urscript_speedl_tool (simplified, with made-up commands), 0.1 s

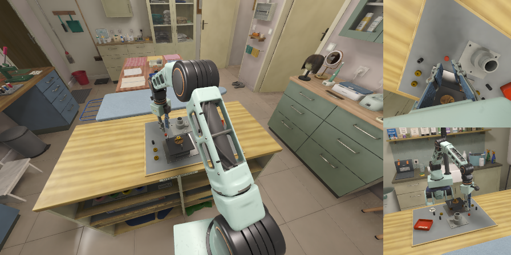R -161 562 588, -1 100 0, 54 0 84, 28. Base. Camera 649, 0 69 72, 100 0 0

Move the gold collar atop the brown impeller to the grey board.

speedl(in_tool([-0.130, -0.035, -0.167, 0.00, 0.00, 0.00]), a=5)
rq_move(203)
set_base([0.000, 0.000, 0.00])
